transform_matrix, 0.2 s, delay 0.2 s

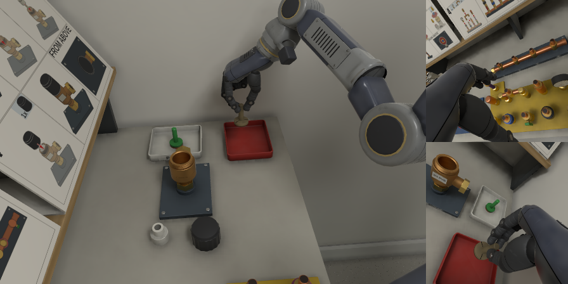R 311 -612 124, 0 0 -100, 89 -45 0, 5, tips 15 36 124, 23 55 125, 6 56 125, -10 41 60, -22 41 55. L 425 -52 263, 0 0 -100, -100 0 0, 96, tips 15 12 123, 21 -106 124, 4 -106 125, -13 -107 122, -28 -104 102. Base. Camera 582 4 591, -23 -73 -65, -94 35 -6
right matrix: 0.449 0.893 0.003 0.311 0.893 -0.449 -0.001 -0.612 0.001 0.003 -1.000 0.124; gripper: 0.005; thumb: 0.015 0.036 0.124; index: 0.023 0.055 0.125; middle: 0.006 0.056 0.125; ring: -0.010 0.041 0.060; little: -0.022 0.041 0.055
left matrix: 0.000 -1.000 -0.002 0.425 -1.000 0.000 0.002 -0.052 -0.002 0.002 -1.000 0.263; gripper: 0.096; thumb: 0.015 0.012 0.123; index: 0.021 -0.106 0.124; middle: 0.004 -0.106 0.125; ring: -0.013 -0.107 0.122; little: -0.028 -0.104 0.102
base: 0.000 0.000 0.000

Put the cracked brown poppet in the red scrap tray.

right matrix: 0.453 0.891 -0.001 0.301 0.891 -0.453 -0.001 -0.617 -0.001 0.000 -1.000 0.070; gripper: 0.000; thumb: 0.015 0.042 0.122; index: 0.024 0.054 0.125; middle: 0.006 0.053 0.124; ring: -0.011 0.042 0.059; little: -0.022 0.041 0.054
left matrix: 0.000 -1.000 -0.001 0.425 -1.000 0.000 0.002 -0.052 -0.002 0.001 -1.000 0.263
